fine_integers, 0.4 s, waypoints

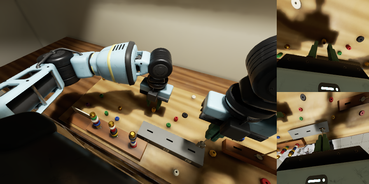R 397 -78 967, -1 0 -100, -2 -100 0, 3. L 500 113 857, 1 0 -100, 0 -100 0, 32. Base. Camera 199 36 1268, 61 30 -74, 45 -90 0
39709,-7793,96684,31375,-240,-108,261,50005,11320,85664,-31386,6,-91,3151,0,0,0

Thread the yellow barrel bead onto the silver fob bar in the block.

39089,-6636,95882,31419,-245,-134,19,50004,11292,85660,-31388,2,-94,3151,19,-5,6
